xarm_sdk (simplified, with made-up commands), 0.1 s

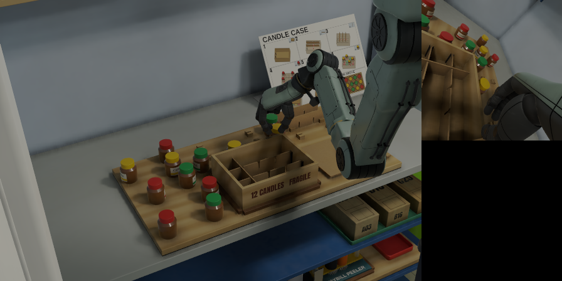R 590 -218 955, 12 -11 -99, 80 59 3, 16, tips 19 38 148, 30 74 150, 8 74 149, -13 48 79. Base. Camera -394 895 1860, 64 -55 -54, -68 -74 -5
arm.set_servo_cartesian([589.8, -217.7, 955.1, 178.4, 9.2, 126.2])
arm.set_gripper_position(121)
arm.move_thumb(18.9, 38.2, 148.1)
arm.move_index(30.3, 73.7, 149.7)
arm.move_middle(8.5, 73.8, 149.4)
arm.move_ring(-13.3, 48.4, 79.5)
base.move(0.0, 0.0, 0.0)

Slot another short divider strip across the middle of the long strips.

arm.set_servo_cartesian([602.2, -266.3, 955.0, 178.7, 9.5, 114.8])
arm.set_gripper_position(122)
arm.move_thumb(19.0, 38.0, 148.2)
arm.move_index(30.3, 73.8, 149.7)
arm.move_middle(8.5, 73.9, 149.4)
arm.move_ring(-13.4, 47.9, 79.4)
base.move(0.1, 0.0, 0.0)
